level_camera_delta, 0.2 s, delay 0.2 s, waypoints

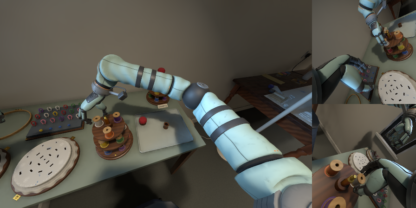R -199 343 245, 0 100 -1, -84 -1 -54, 40, tips 13 13 105, 21 65 106, 6 66 105. L -389 248 133, 1 100 0, -27 0 -96, 39, tips 12 -13 104, 20 -65 105, 5 -65 105. Base. Head -20 31. Camera 519, 6 71 70, 100 -9 0

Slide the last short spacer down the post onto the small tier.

R530460520492523500501t500500500i500500500m500499500 L500500500500500500501t500500500i500499500m500500500 B500499500 E502500
